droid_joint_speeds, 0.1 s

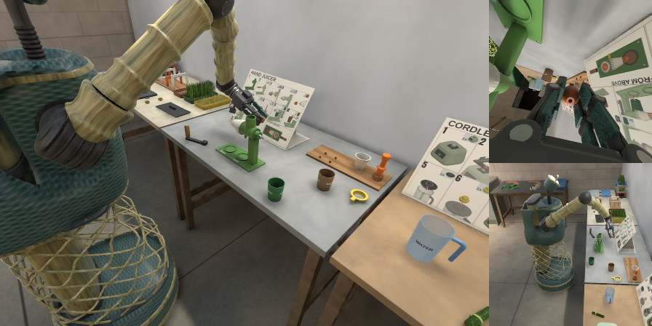R joints 131 2 37 103 -86 -90 -33, 754 -121 142, 30 -81 -50, 94 35 -1, 25. Torso joints 503. Base. Camera 116 -908 586, 48 67 -56, 83 -56 3

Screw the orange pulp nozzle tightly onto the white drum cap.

[-0.05, -0.38, -0.02, 0.04, 0.14, -0.44, -0.67, 0.85, 0.006, 0.000, 0.000, 0.00]
